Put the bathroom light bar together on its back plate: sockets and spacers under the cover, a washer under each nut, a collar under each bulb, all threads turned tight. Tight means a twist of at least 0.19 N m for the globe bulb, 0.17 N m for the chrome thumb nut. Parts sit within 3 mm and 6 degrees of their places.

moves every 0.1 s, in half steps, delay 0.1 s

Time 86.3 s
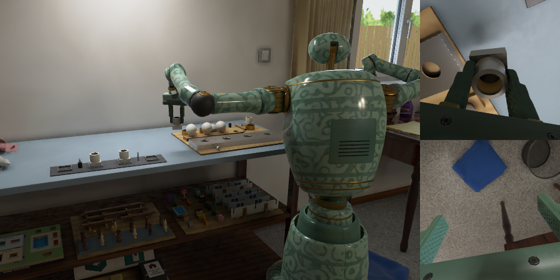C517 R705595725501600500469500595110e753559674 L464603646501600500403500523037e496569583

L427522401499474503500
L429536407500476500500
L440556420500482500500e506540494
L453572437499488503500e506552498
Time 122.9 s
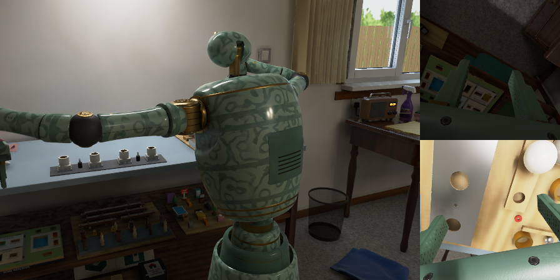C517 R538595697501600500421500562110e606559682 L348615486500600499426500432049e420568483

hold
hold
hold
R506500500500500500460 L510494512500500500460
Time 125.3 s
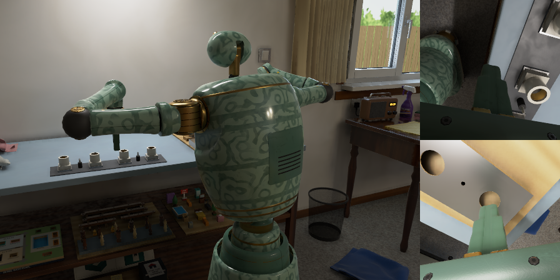C517 R570606699500600500533500594000e631569664 L416613580499600499464501593000e407569509

R534514502500542500500e517514480 L580500596502568499500
R532516503500540500500e517512480 L580498596502568499500
R532516503500540500500e517510480 L582496596502568499500
R532518501500542500500e515512481 L584498595501568497500
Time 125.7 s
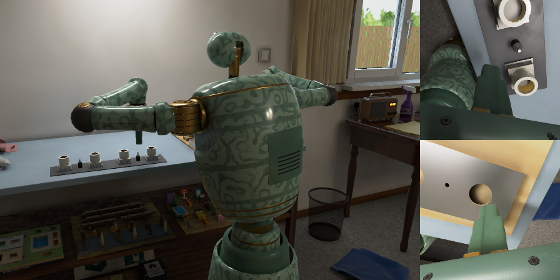C517 R577609700500600500561500579000e634572659 L433613601499600499515501599000e404571536

R530518501500542500500e516512478 L582500596501568497500
R530520503500542500500e513512481 L584502593502568499500
R530524503500540500500e513512481 L584500593502566499500
R532530501500532500500e512514479 L584502595502564499500
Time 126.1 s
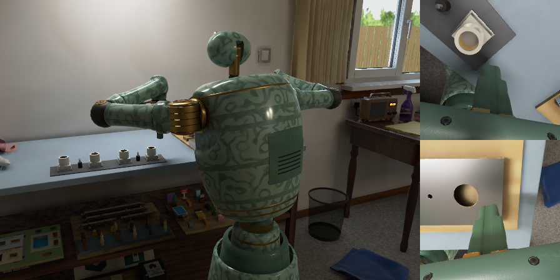C517 R583613700500600500580500560000e637574654 L449613619500600499556501583000e411574564

R530536501500522500500e514514477 L585510597502560499500
R521536502e509514482 L584522593501544497500e549522558
R513530500 L577532585501528497500e585536572
R504518499 L555540562503514501500
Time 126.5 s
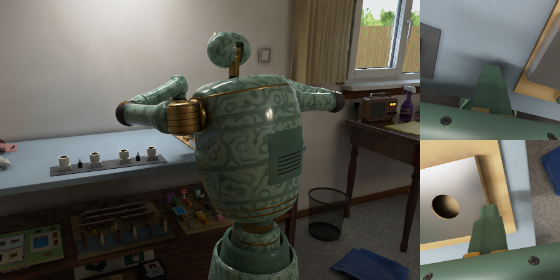C517 R590620701500600500591500541000e640577650 L468615639500600499587501549000e427578586

R502512499 L532546534
R499506498 L510536513
L501518504
hold
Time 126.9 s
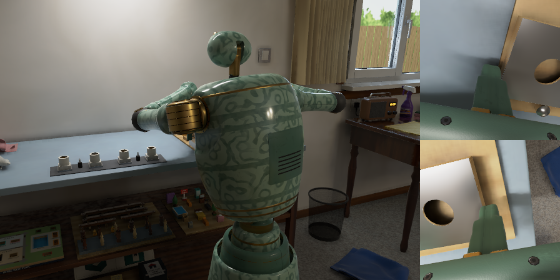C517 R591624701500600500591500541000e640577649 L478624650500600499591500541000e438587593

hold
hold
hold
hold
R504508501 L503508501
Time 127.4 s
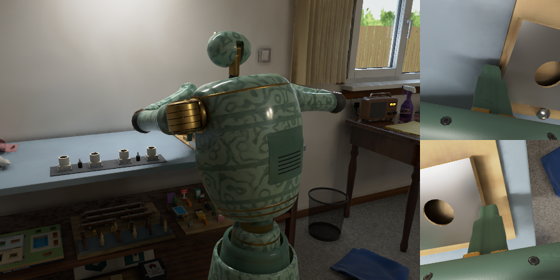C517 R591624701500600500591500542000e640577649 L478625650500600500591500541000e438588593

R509518501500502500500 L506518505500502500500
R506530500501502502500e501516491 L508532504e507510502
R502536499501502502500 L508538504500502500500e514534498
R495528497 L508528504e518538498
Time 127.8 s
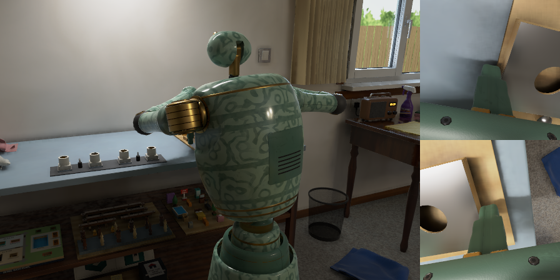C517 R592629701500600500591500541000e640579648 L479630651500600500592500540000e439590593

R490514495 L511514503
R489504493 L511504503
R490500495 L511502503
R489500493
